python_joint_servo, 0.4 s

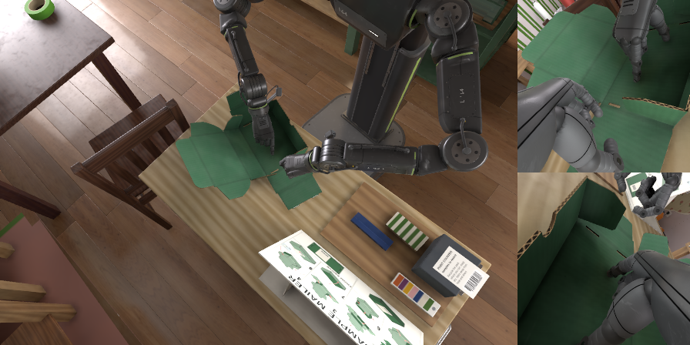R joints 61 35 -89 99 57 -42 6, 477 -24 10, 5 -3 -100, 44 90 0, 62, tips 13 -12 102, 13 90 104, 6 37 62, -8 33 55, -18 33 50. L joints 56 52 -76 105 69 -44 5, 494 132 58, -5 -8 -100, -67 74 -3, 18, tips 14 -17 91, 14 -61 92, 5 -36 63, -8 -34 56, -18 -33 50. Torso joints 731. Base. Camera 779 454 1071, -17 -36 -92, -75 65 -11
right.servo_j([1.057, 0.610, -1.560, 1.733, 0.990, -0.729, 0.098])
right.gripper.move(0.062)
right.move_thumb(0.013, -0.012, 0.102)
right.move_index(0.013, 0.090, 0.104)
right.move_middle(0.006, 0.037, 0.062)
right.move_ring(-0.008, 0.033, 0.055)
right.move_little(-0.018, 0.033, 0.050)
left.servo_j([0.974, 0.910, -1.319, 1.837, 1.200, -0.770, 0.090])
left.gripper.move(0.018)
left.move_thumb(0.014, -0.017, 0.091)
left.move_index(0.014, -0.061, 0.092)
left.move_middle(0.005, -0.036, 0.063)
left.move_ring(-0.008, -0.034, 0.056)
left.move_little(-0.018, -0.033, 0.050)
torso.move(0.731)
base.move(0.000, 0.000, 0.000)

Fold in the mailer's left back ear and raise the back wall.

right.servo_j([1.042, 0.605, -1.568, 1.713, 0.987, -0.707, 0.084])
right.gripper.move(0.047)
right.move_thumb(0.016, -0.007, 0.103)
right.move_index(0.015, 0.082, 0.106)
right.move_ring(-0.008, 0.034, 0.055)
left.servo_j([1.058, 0.735, -1.292, 1.508, 1.280, -0.939, 0.292])
left.move_thumb(0.014, -0.018, 0.091)
left.move_index(0.014, -0.060, 0.092)
left.move_middle(0.005, -0.036, 0.062)
left.move_ring(-0.008, -0.034, 0.055)
torso.move(0.730)
